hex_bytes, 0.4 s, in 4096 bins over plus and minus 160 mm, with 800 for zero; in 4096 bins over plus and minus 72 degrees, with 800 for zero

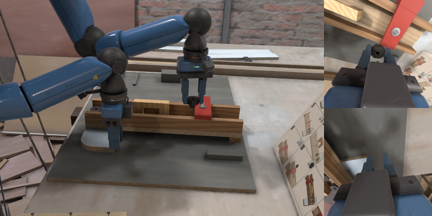R -114 532 834, 0 100 -1, -8 0 -100, 29. L 99 459 955, 0 100 0, 99 0 11, 36. Base. Camera 1411, 1 46 89, 100 -2 0

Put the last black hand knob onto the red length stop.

800800800800800800B1DA809247DE8017FA489FFF800800800
